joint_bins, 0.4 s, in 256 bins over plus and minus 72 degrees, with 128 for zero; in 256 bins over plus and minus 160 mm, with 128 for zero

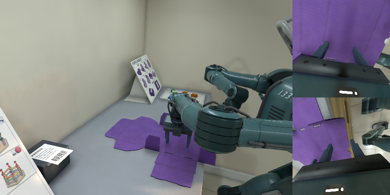R joints 91 24 -93 137 -105 94 24, 296 -53 43, 27 -1 -96, -96 0 -27, 56. L joints 98 30 -104 102 101 -66 -20, 441 48 29, -1 -24 -97, -100 -3 2, 75. Torso joints 256. Base. Camera 357 757 480, 29 -89 -35, -94 -33 5

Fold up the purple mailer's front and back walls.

122 129 120 124 117 124 125 129 123 128 127 126 125 131 123 175 128 128 128 128
